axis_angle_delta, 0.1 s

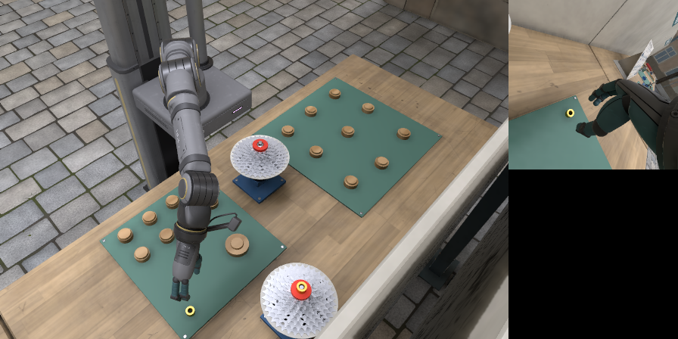R 577 -394 107, -1 0 -100, 41 -91 0, 45, tips 13 10 104, 20 68 105, 6 69 105. Base. Camera 915 -550 892, -45 46 -77, 70 71 1

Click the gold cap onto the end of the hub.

position: 0.9 -2.0 -4.3; rotation: 0.01 -0.05 1.00 8.8; gripper: 4.6; thumb: 0.0 0.0 0.0; index: 0.1 0.0 0.0; middle: 0.0 0.0 0.0
base: 0.0 0.0 0.0
